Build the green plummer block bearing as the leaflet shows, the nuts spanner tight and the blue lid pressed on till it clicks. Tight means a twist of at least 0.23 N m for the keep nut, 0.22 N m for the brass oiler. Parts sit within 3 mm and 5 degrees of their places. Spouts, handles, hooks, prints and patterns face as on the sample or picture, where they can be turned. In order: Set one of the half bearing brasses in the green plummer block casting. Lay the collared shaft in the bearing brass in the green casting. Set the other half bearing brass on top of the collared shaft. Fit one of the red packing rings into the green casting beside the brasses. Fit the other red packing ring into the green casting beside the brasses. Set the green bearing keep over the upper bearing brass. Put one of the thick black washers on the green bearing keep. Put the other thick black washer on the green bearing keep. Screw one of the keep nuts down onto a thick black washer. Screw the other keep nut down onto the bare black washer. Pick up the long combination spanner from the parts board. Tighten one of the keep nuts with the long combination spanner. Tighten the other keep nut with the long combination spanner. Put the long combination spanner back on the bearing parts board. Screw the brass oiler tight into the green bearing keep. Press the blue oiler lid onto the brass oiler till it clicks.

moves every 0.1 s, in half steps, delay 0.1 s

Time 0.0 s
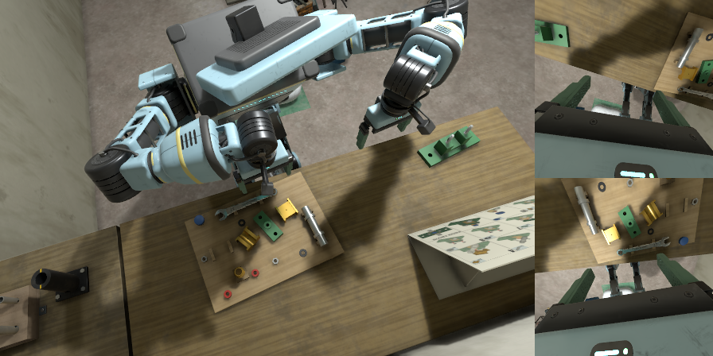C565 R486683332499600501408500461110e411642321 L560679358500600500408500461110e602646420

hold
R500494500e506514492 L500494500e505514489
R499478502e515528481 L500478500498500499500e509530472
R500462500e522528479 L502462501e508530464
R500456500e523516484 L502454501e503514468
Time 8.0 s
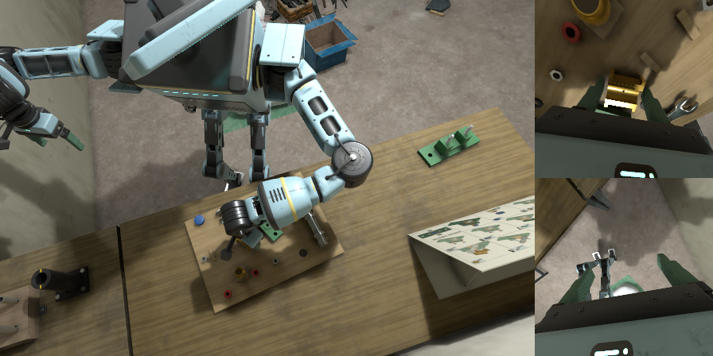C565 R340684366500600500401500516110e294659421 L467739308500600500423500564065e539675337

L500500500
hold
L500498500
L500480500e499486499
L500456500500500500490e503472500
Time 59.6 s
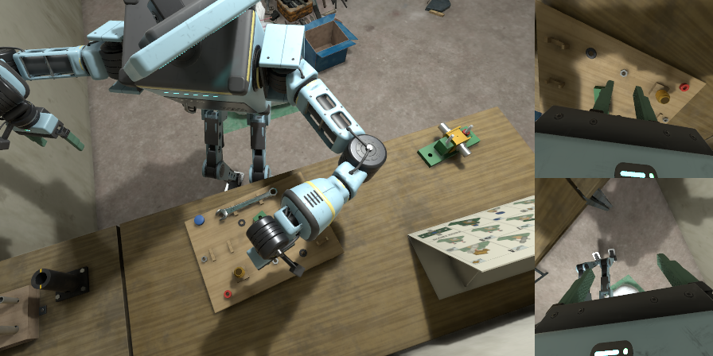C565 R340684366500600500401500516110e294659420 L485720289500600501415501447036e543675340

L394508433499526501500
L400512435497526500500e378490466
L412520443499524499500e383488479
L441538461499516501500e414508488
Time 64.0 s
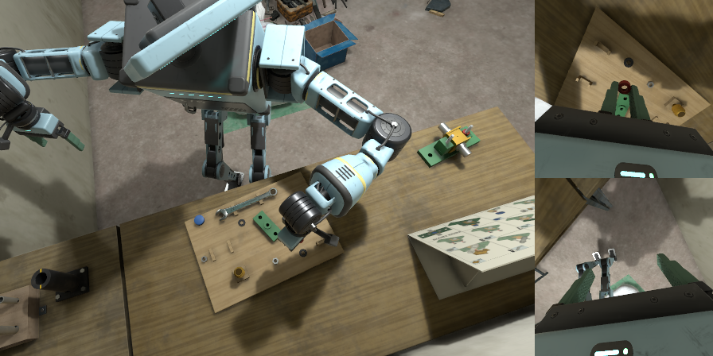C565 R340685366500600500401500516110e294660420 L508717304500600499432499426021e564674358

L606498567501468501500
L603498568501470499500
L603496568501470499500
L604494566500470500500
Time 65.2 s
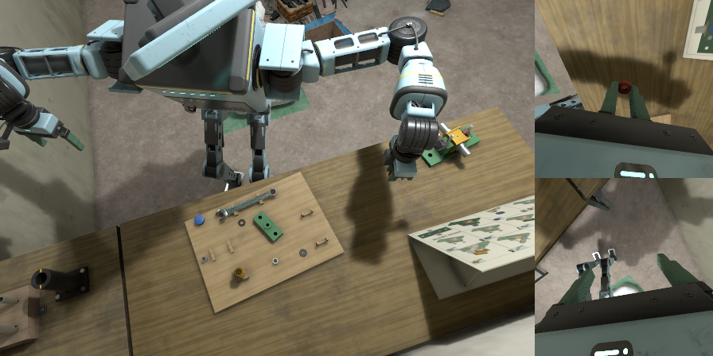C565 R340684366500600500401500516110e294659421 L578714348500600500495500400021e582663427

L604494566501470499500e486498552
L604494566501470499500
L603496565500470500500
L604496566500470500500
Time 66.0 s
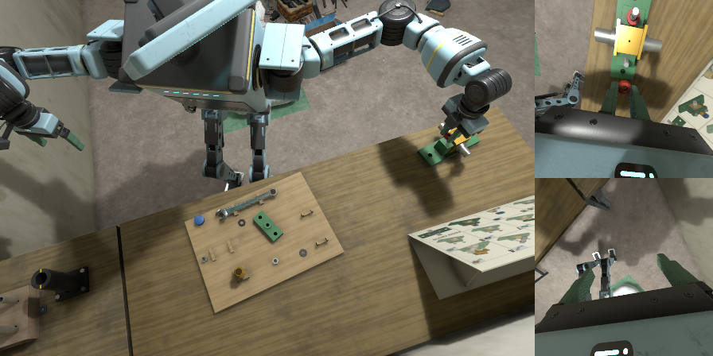C565 R340684366500600500401500516110e294659421 L623712377499600500539500408021e578661441

L513516506
L503506500
hold
hold
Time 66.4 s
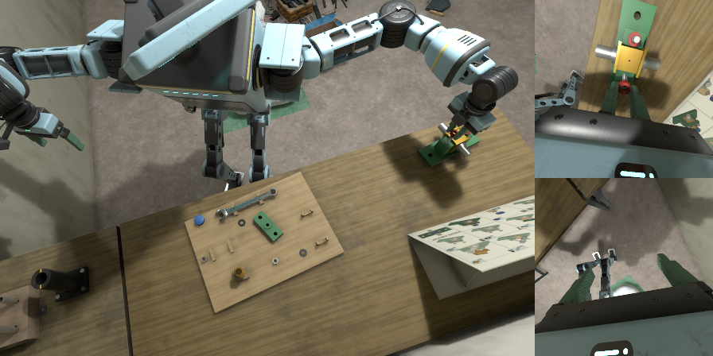C565 R340684366500600500401500516110e294659421 L627715380500600500543500410021e578662441

L499502499
L500506497
L500510497
L499512499
L500512500
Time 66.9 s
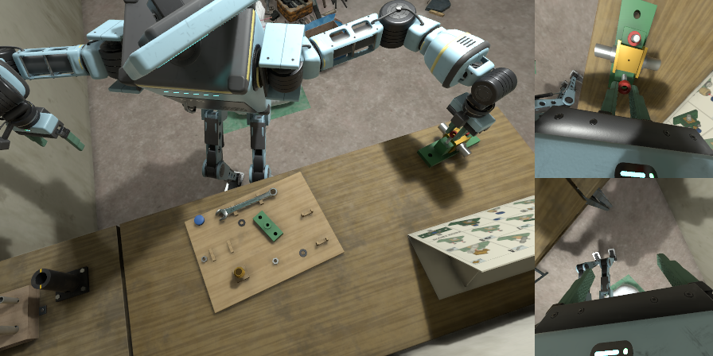C565 R340684366500600500401500516110e294659421 L627717379500600500543500410021e579662441

L500514500
L499516499500500500500
L499512499
L499510499
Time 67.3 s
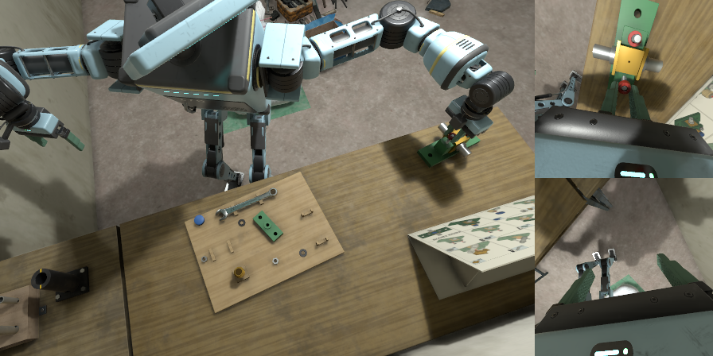C565 R340684366500600500401500516110e294659421 L627719379500600500543500410021e579663441

L499510499
L499512499
L499512499
L499512499
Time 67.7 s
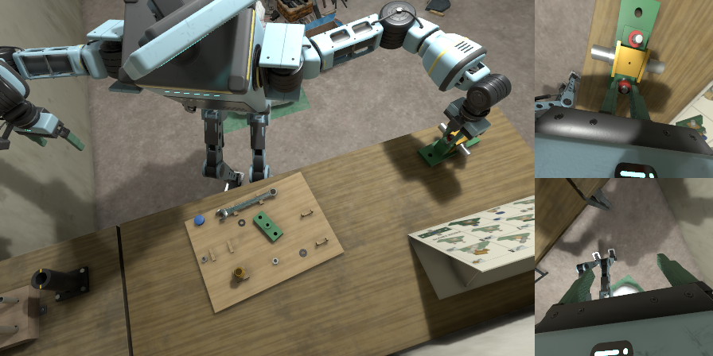C565 R340684366500600500401500516110e294659421 L627722379500600500543500410021e579663441

L499510499
L499510499
L499512499
L499512499
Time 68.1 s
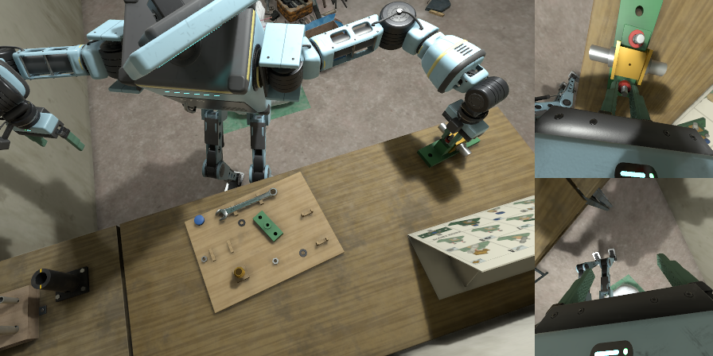C565 R340684366500600500401500516110e294659421 L627724379500600500543500410021e579664441

L499512499
L499512499
L499510499
L499508499
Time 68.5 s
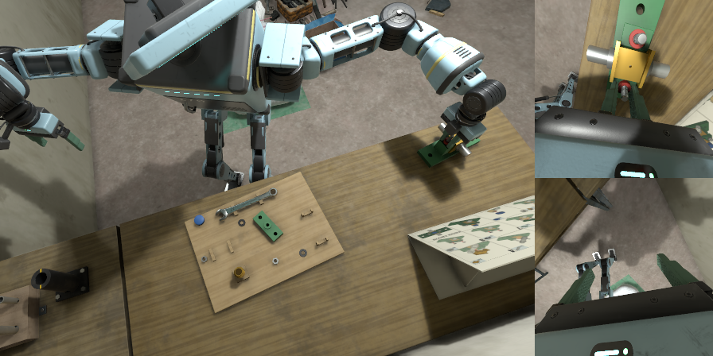C565 R340684366500600500401500516110e294659421 L627727379500600500543500410021e579664441

hold
hold
L500500500
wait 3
L500500500500500500510
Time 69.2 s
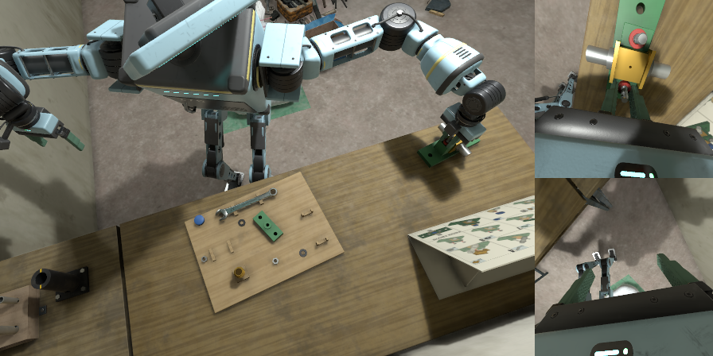C565 R340684366500600500401500516110e294659421 L627727379500600500543500410021e579664440

L500500500500500500506
hold
hold
hold
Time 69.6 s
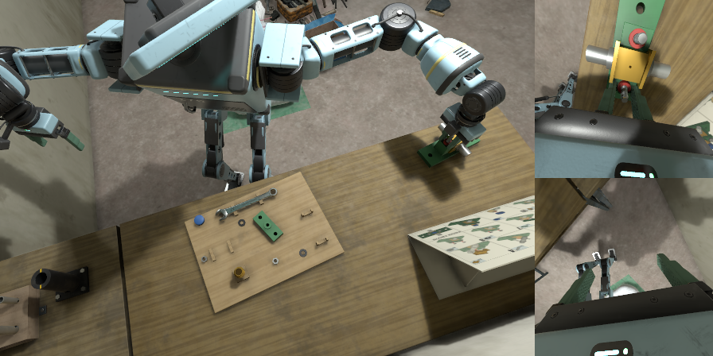C565 R340684366500600500401500516110e294659421 L627727379500600500543500410027e579664440

L500486500
L499468499500500500527
L493438496500502500500
L483414493500504500500
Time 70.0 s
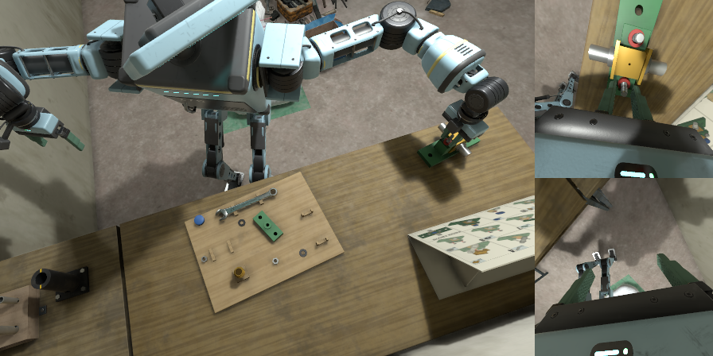C565 R340684366500600500401500516110e294659421 L627722379500600500543500410033e579663441

L448432478500514500500e495486509
L411472459500524500500e496498510
L394500448500528500500e499502504
L389508447500528500500e502502494
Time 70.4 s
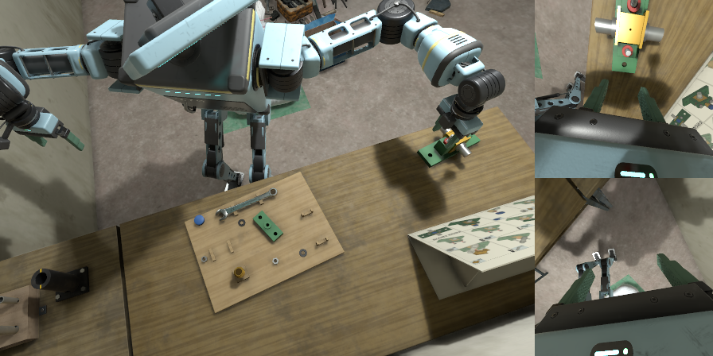C565 R340684366500600500401500516110e294659421 L613711373500600500531499405054e578660442

L385512446500528500500e506506484
L385512446500530500500
L385512446501530501500
L388510446500530503500
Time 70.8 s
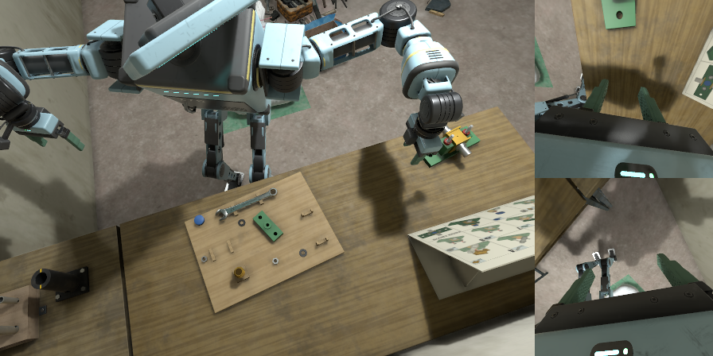C565 R340684366500600500401500516110e294659421 L588713361501600500510500400054e579661440

L386510444499530501500e518514441
L389510447500528500500
L389512447500528500500
L389512447500530503500
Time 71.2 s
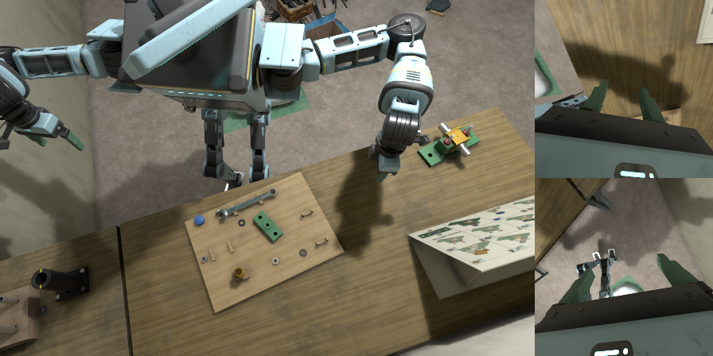C565 R340684366500600500401500516110e294659421 L563715349501600500488500401054e582662427

L388510449500530503500
L389510450500528500500
L388510451500528500500
L387510453499530501500
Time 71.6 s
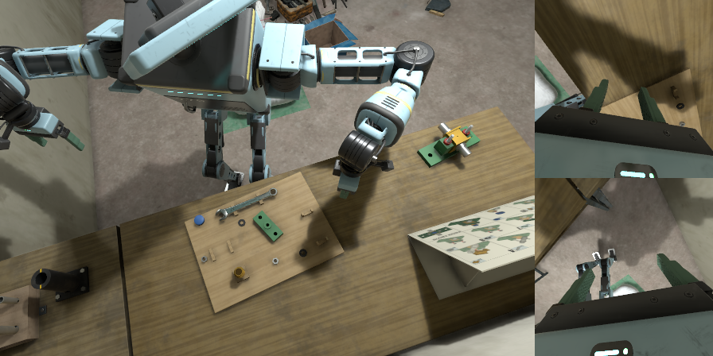C565 R340684366500600500401500516110e294659421 L539717338501600500466500406054e584665405

L385510454499530501500
L384510453500530500500
L384510456500528500500e443522377
L386510457499528501500e432516386
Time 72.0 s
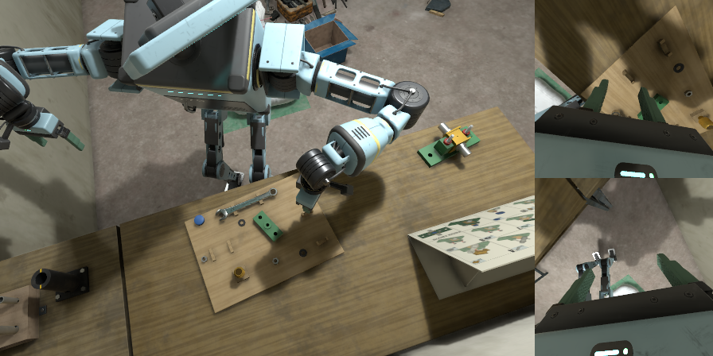C565 R340684366500600500401500516110e294659421 L513720328500600500446500416054e577672378

L386508457499528501500e426516394
L386512460500528500500e419518401
L409524467500524500500
L435540477499518501500
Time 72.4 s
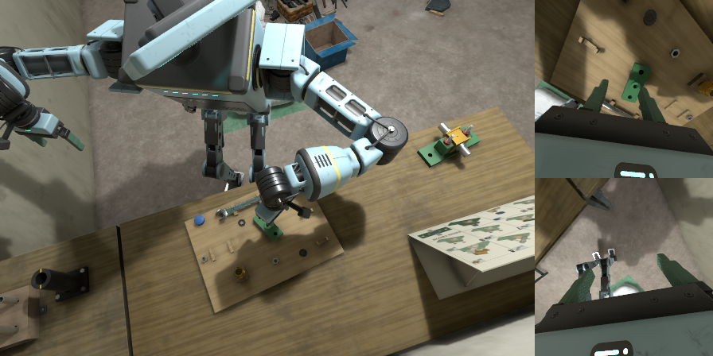C565 R340684366500600500401500516110e294659421 L488722320501600500429500429054e561676354

L467548489
L490544496499502501500
L500528500
L501510499
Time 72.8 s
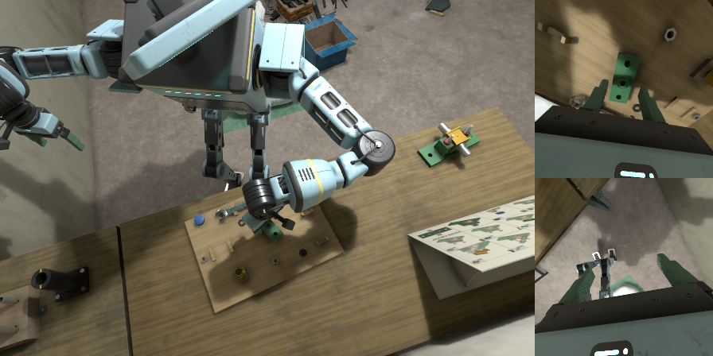C565 R340684366500600500401500516110e294659421 L482732318500600500426500433054e553681348

L500502500500500500500
L500500500
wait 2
L501508501500502500500
L503518503500504500500
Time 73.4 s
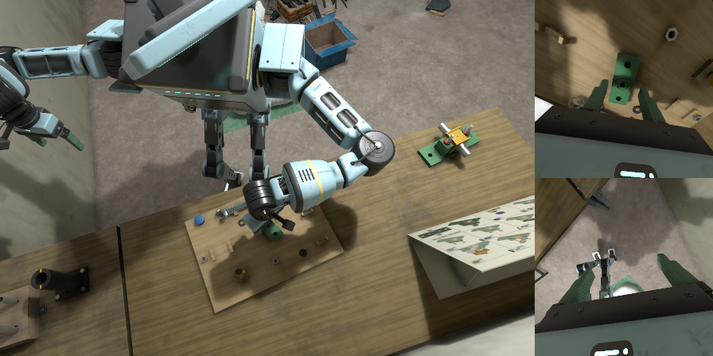C565 R340684366500600500401500516110e294659421 L482732317500600500425500433054e554681348

L501522501
L500522500
L500522500
L500520500
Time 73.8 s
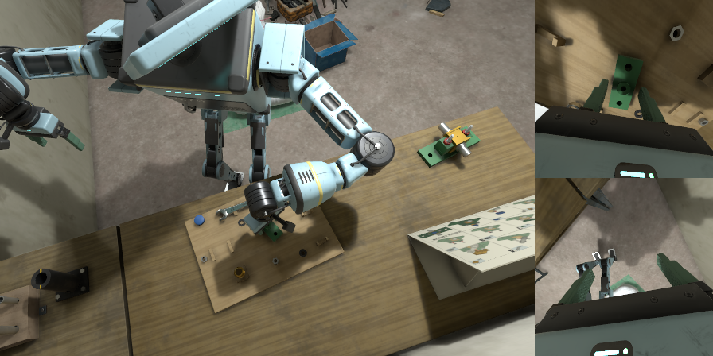C565 R340684366500600500401500516110e294659421 L482736318500600500424500435054e554683349

hold
hold
L500500500
hold
hold
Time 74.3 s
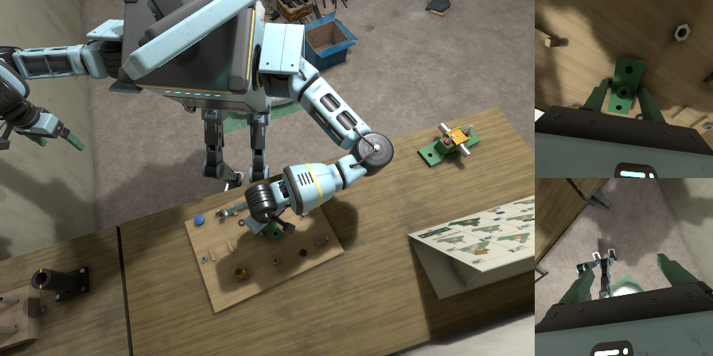C565 R340684366500600500401500516110e294659421 L482739318500600500424500435054e554684349

hold
L500500500500500500477
hold
hold
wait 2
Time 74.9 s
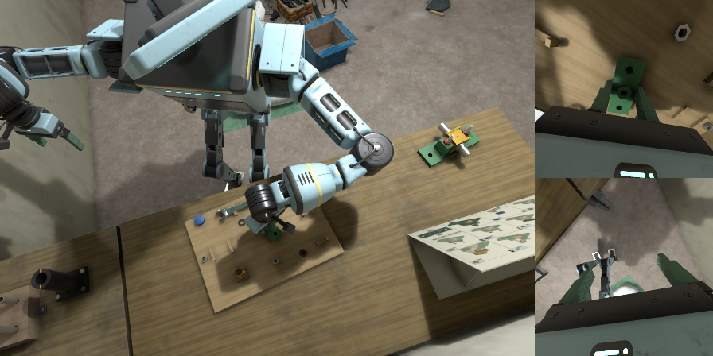C565 R340684366500600500401500516110e294659421 L482739318500600500424500435040e554684349

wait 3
L500490500
L500470500
L501438501e501470496
L506404502500498500500e504456496
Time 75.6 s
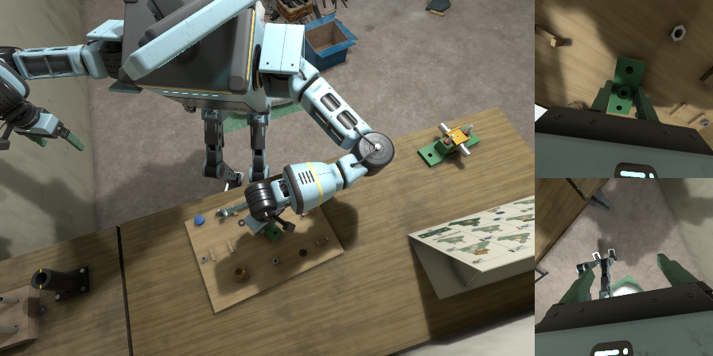C565 R340684366500600500401500516110e294659421 L482735318500600500424500435040e554683349

L530404511500492500500e526458515
L574434525500484500500e557468550
L605466535500476500500e581478583
L620482540500472500500e581480601
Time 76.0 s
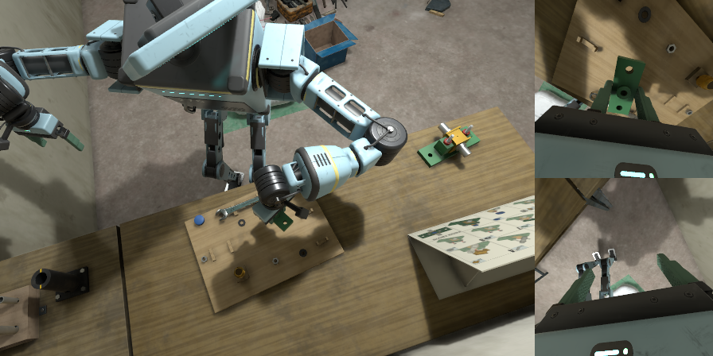C565 R339685366500600500401500516110e294659421 L493718321500600500430500428040e560675353

L619490541500472500500
L619492541501472499500
L619494541501472499500
L619490541500470500500
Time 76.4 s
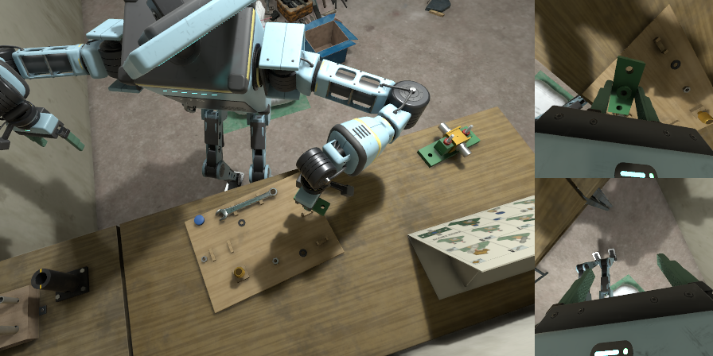C565 R340685366500600500401500516110e294659421 L519717330500600500447500415040e577671377

L617492543500472500500e530478620
L619492544500472500500e518482618
L617490545500472500500e508484611
L615490546501472499500e502486603
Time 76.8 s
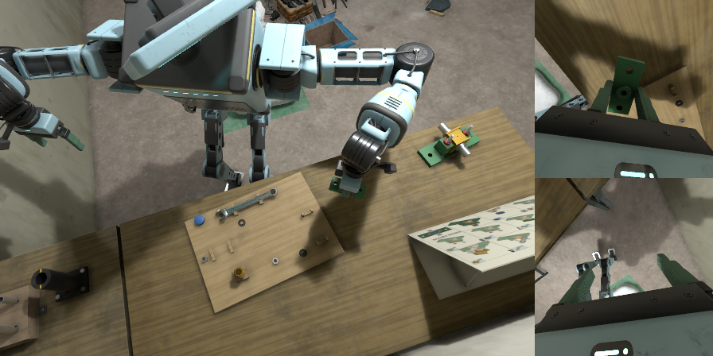C565 R340684366500600500401500516110e294659421 L546715339499600499467499406040e584666404

L612492549501472499500
L613490550500472500500
L614490553500472500500
L615492554501472499500e485494565
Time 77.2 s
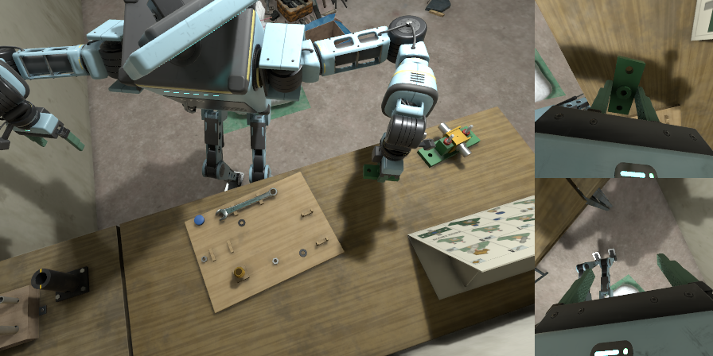C565 R340684366500600500401500516110e294659421 L571714350499600500488500401040e583663425

L612492554501472499500e486498552
L611490556500472500500e486494546
L611490559500472500500e489498533
L608492559501472499500
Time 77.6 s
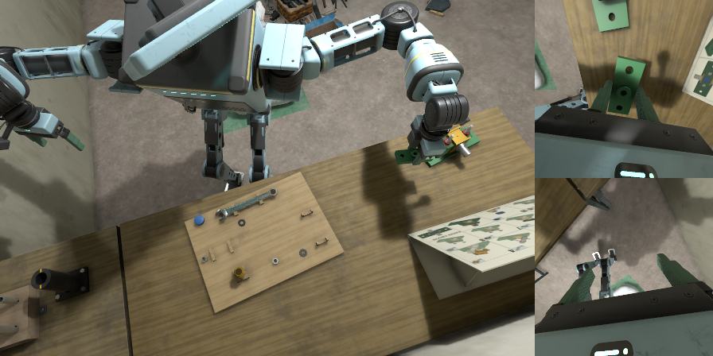C565 R340684366500600500401500516110e294659421 L596712362499600500509500400040e579661438

L611492559500470497500
L611490559499470499500
L607490557500472500500
L604492555501474499500
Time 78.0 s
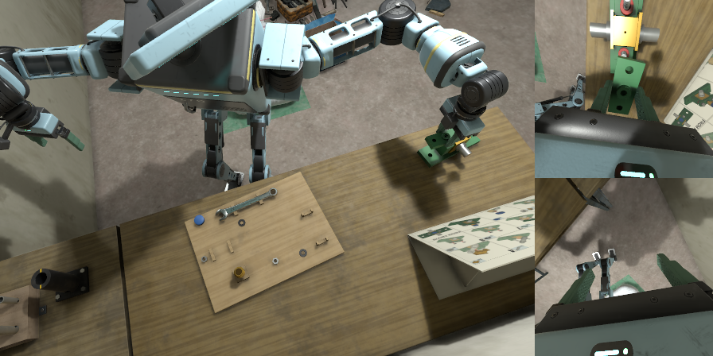C565 R340684366500600500401500516110e294659421 L621711376499600499531500405040e578660441

L582502543501480499500e509506478
L548516524500488500500
L520518507
L506508500
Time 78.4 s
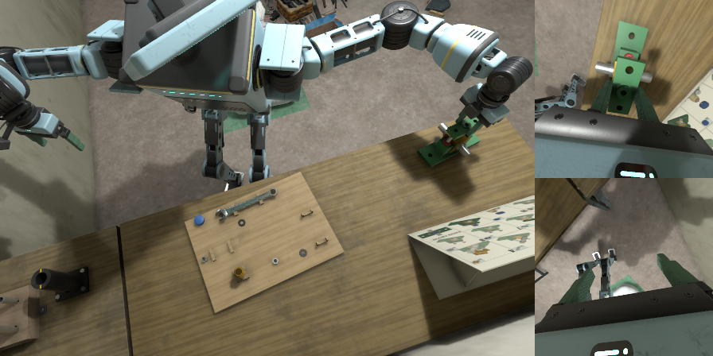C565 R340684366500600500401500516110e294659420 L636713384499600500543500410040e579661438

hold
hold
hold
L500500500
L500504500
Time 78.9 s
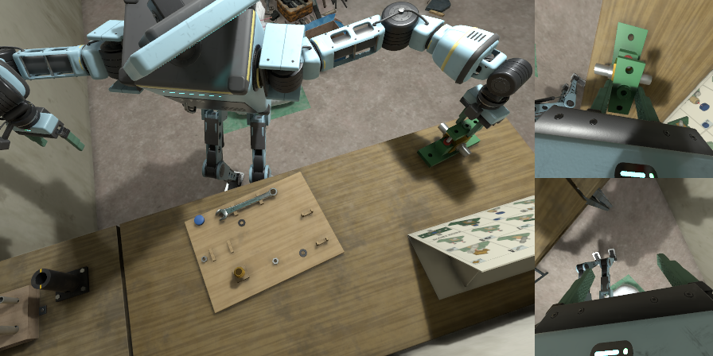C565 R340684366500600500401500516110e294659420 L636714384500600500543500410040e580662438

L499508499
L499508499
L499508499
L500508500
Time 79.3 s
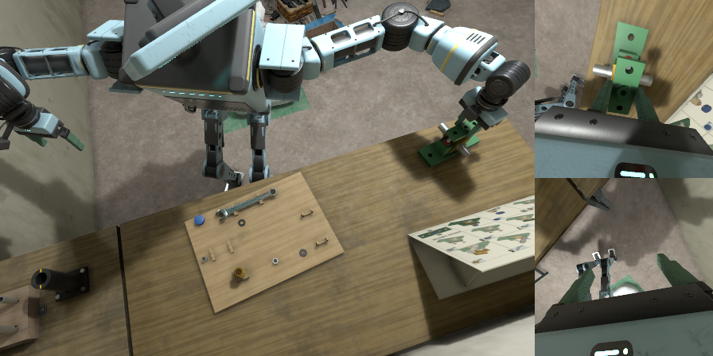C565 R340684366500600500401500516110e294659420 L636716384500600500543500410040e580662438

L500508500
L500508500
L499508499
L499508499
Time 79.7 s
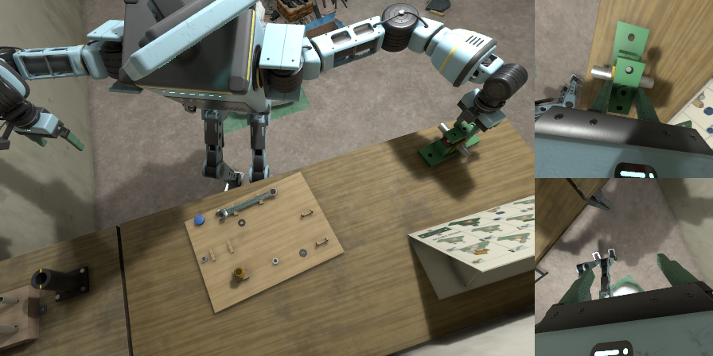C565 R340684366500600500401500516110e294659420 L636719384500600500543500410040e580663438

L499510499
L500510500
L500508500
L500508500
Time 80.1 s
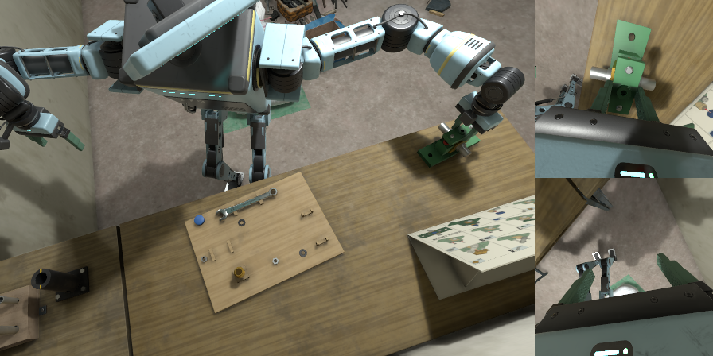C565 R340684366500600500401500516110e294659420 L636721384500600500543500410040e580663438

L499508499
L499508499
L500506500
hold
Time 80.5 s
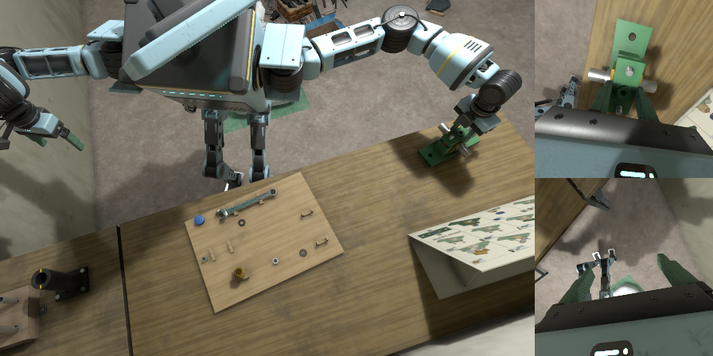C565 R340684366500600500401500516110e294659420 L636723384500600500543500410040e580664438

L500502500
hold
hold
L500498500500500500500
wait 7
L500500500500500500510
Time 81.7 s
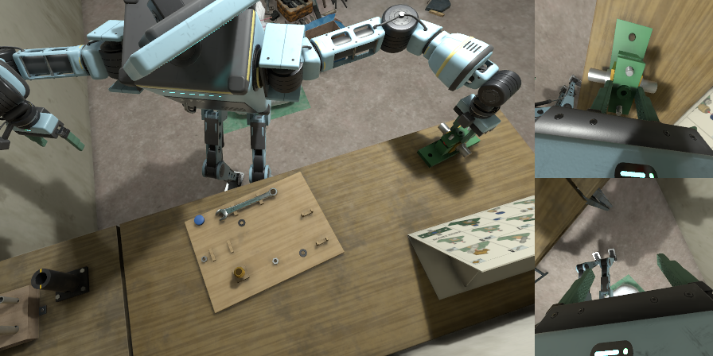C565 R340684366500600500401500516110e294659420 L636724384501600500543500410040e580664438

L500500500500500500508
hold
hold
L500496500
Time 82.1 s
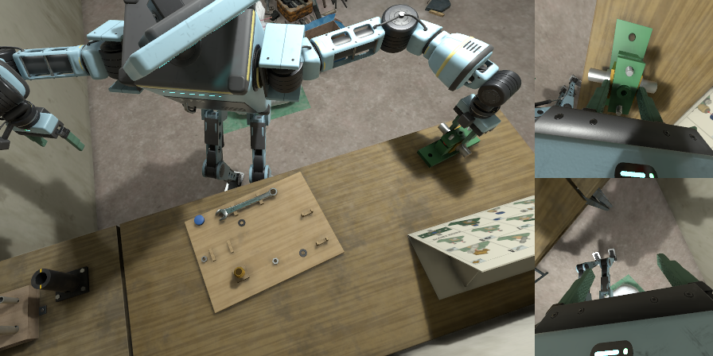C565 R340684366500600500401500516110e294659420 L636723384501600500543500410048e580664438

L500482500499500501500
L496462499499502501490
L481440488500508500500
L460434473500516500500
